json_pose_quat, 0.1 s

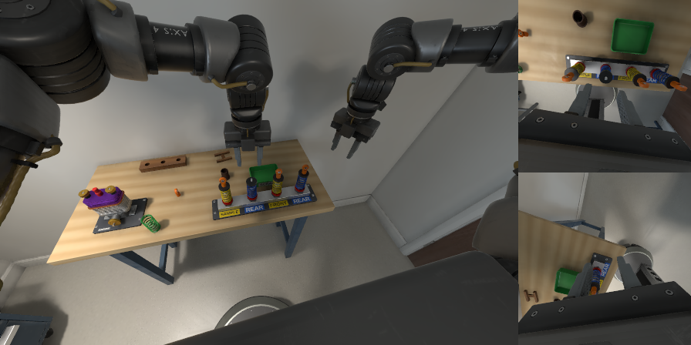R 489 -381 197, 0 0 -100, -86 -50 0, 45. L 492 -78 216, 0 0 -100, -17 -99 0, 46. Base. Camera 126 -19 584, 64 -15 -75, -23 -97 0
{"right": {"position": [0.489, -0.381, 0.197], "rotation": [0.000, -0.867, 0.498, -0.001], "gripper": 0.045}, "left": {"position": [0.492, -0.078, 0.216], "rotation": [0.001, -0.996, 0.086, -0.002], "gripper": 0.046}, "base": [0.000, 0.000, 0.000]}

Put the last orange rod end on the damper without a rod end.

{"right": {"rotation": [0.000, -0.867, 0.498, 0.000]}, "left": {"position": [0.502, -0.049, 0.225], "rotation": [0.002, -0.997, 0.073, 0.002], "gripper": 0.030}}
